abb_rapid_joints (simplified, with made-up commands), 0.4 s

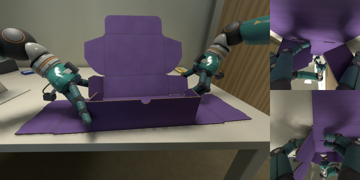R joints 77 57 -52 71 -73 74 17, 579 -181 21, -6 56 -83, -99 -11 0, 43, tips 0 -30 129, 12 29 130, -12 29 130. L joints 58 60 -41 103 -80 57 43, 481 101 24, 3 -72 -69, 100 8 -4, 126, tips 0 108 123, 12 -21 146, -12 -108 124. Torso joints 413. Base. Head 0 24. Camera 191 0 198, 91 0 -41, 0 -100 0
T_ROB_R: MoveAbsJ [76.7,56.5,-51.7,71.3,-72.8,74.2,16.6], v10, fine, tool0;
T_ROB_R: g_MoveTo 42.5;
T_ROB_R: Set_thumb [0.0,-30.2,129.1];
T_ROB_R: Set_index [11.5,29.4,130.4];
T_ROB_R: Set_middle [-11.5,29.4,130.5];
T_ROB_L: MoveAbsJ [57.5,60.3,-40.9,103.4,-80.0,57.0,42.9], v10, fine, tool0;
T_ROB_L: g_MoveTo 126.1;
T_ROB_L: Set_thumb [0.0,107.6,122.5];
T_ROB_L: Set_index [11.5,-21.1,145.6];
T_ROB_L: Set_middle [-11.5,-107.8,123.9];
Set_torso [413.4];
Set_base [0.0,0.0,0.0];
Set_head [0.0,24.1];

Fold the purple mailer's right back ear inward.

T_ROB_R: MoveAbsJ [72.0,65.2,-49.8,88.8,-72.2,70.7,25.0], v200, fine, tool0;
T_ROB_R: g_MoveTo 41.9;
T_ROB_R: Set_thumb [0.0,-30.1,129.1];
T_ROB_R: Set_index [11.5,30.0,131.1];
T_ROB_R: Set_middle [-11.5,29.0,130.7];
T_ROB_L: MoveAbsJ [56.9,60.1,-41.8,103.5,-82.4,55.7,43.6], v30, fine, tool0;
T_ROB_L: Set_thumb [0.0,107.8,122.4];
T_ROB_L: Set_index [11.5,-19.3,146.9];
T_ROB_L: Set_middle [-11.5,-107.1,123.6];
Set_base [0.0,-0.1,0.0];
